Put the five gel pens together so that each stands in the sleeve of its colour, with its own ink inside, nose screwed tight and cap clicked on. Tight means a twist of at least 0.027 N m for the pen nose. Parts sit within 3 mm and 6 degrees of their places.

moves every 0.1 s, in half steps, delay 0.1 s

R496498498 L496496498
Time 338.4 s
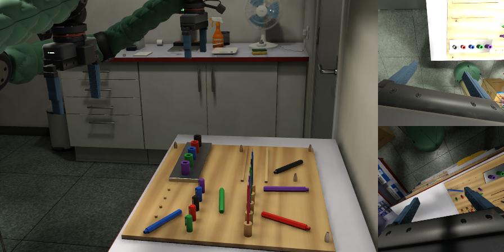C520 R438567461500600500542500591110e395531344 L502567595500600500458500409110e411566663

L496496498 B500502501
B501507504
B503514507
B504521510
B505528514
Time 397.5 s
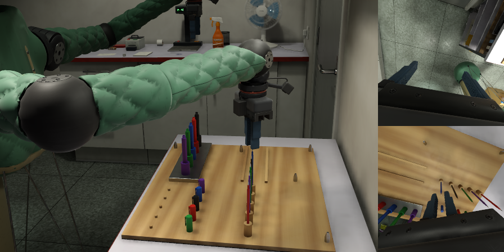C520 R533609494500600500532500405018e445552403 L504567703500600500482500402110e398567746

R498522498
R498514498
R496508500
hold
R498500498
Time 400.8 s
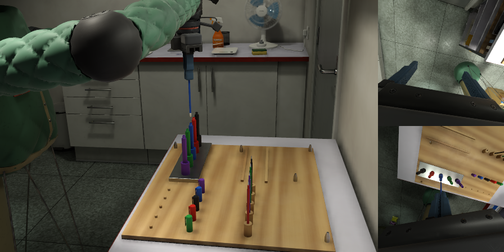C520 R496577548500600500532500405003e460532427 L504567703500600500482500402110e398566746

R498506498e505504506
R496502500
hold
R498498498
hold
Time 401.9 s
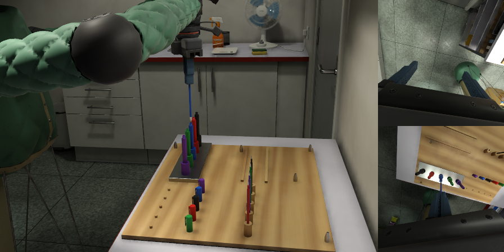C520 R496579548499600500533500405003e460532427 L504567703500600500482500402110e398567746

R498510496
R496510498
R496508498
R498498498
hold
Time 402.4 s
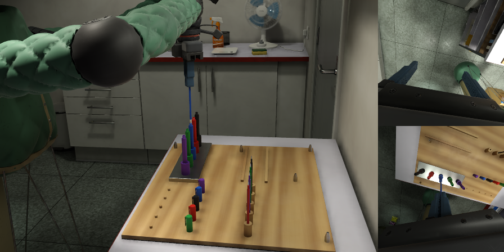C520 R496581548499600500533500405003e460533427 L503567703500600500482500402110e398566746

hold
hold
R496498498
hold
R496494500
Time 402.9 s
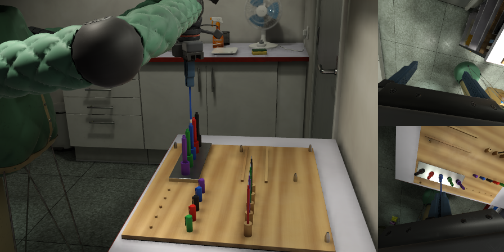C520 R496581548499600500532500405003e460533427 L504567703500600500482500402110e398566746

R496488500502500500500
R496484500
hold
hold
hold
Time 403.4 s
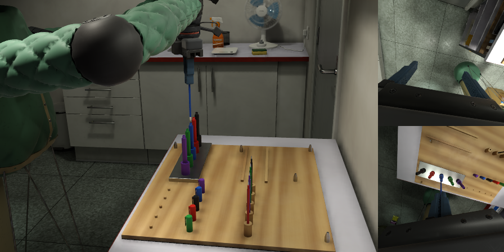C520 R496579548499600500532501405003e460533427 L504567703500600500482500402110e398567746

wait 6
R496496496
hold
hold
hold
R498500496
R500502496500500498500
R500506496
R498506498
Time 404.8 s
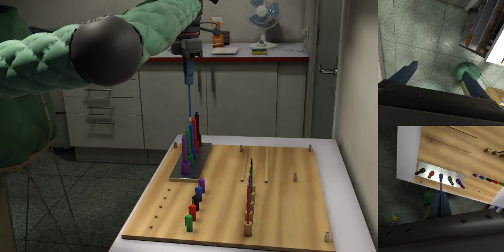C520 R496579548500600500533500405003e460533427 L504567703500600500482500402110e398566746

R498508498
R498510498
R498508498
hold
hold
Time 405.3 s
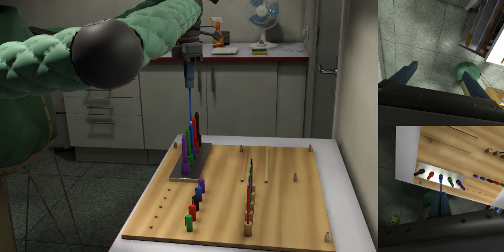C520 R496582548500600500533500405003e460534427 L504567703500600500482500402110e398566746

R498522498
R498550498
R498576498
R498582498500500500500
R496580498
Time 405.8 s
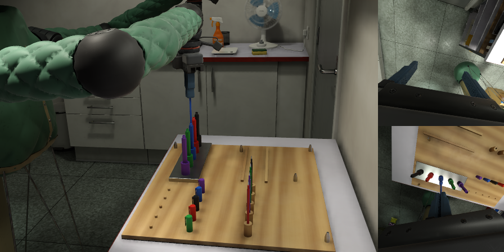C520 R496593548499600500532500405003e461542426 L504567703500600500482500402110e398566746

R496570498
R496550498
R498534498
R498516498
R498508498e505504508
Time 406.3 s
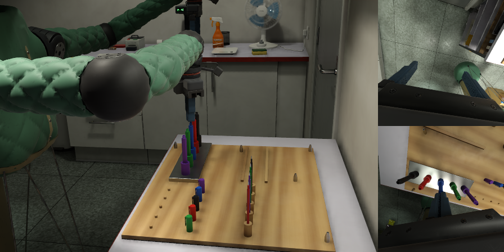C520 R496608548499600500533500405003e462549426 L504567703500600500482500402110e398567746

hold
hold
R498498498500500500515
hold
hold
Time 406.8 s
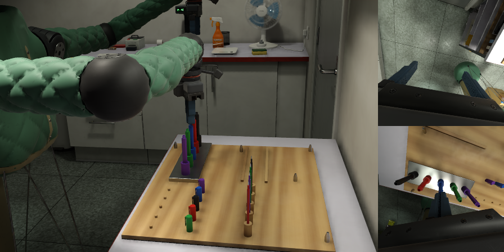C520 R496609548499600500533500405015e462548426 L504567703500600500482500402110e398566746

hold
hold
hold
R498466498
R503434490
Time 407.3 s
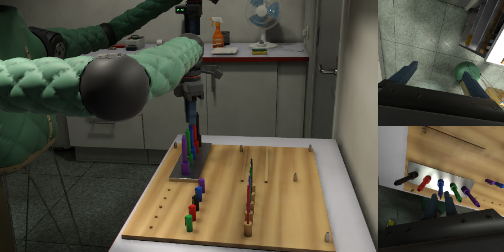C520 R496609548499600500533500405018e462547426 L504567703500600500482500402110e398567746

R518422458
R532434420
R545456391500502500500
R551474378500506500500
R553488378500510500500e456500442
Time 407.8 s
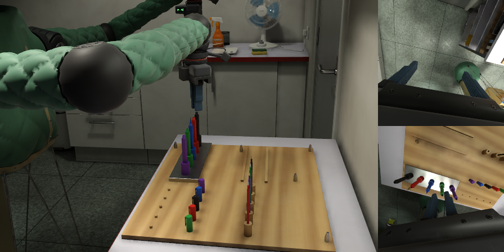C520 R503594531499600500532500405018e452543412 L504566703500600500482500402110e398566746

R552492380500512500500e456502446
R553494378500514498500
R551498378498514498500
R553502378498516498500
R552506380500514500500
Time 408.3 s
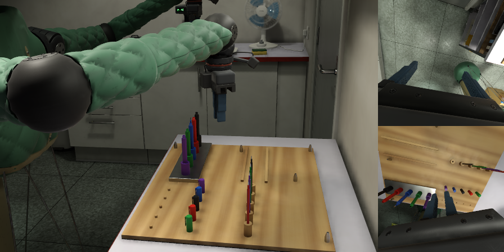C520 R517593500500600500521500402018e439544398 L504567703500600500482500402110e398567746

R548510386500514500500
R542516401500512498500e480512480
R534526420500510498500
R524534439500508498500
R513538466500506500500
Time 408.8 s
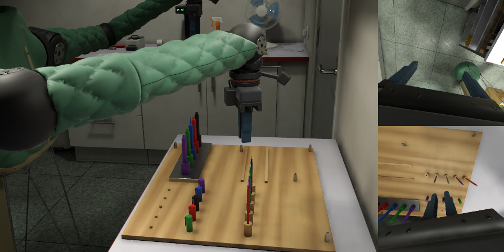C520 R528598475500600500510501400018e432548391 L504567703500600500482500402110e398567746

R504536483498504500500
R499528494
R498518498
R498508498
R498504498
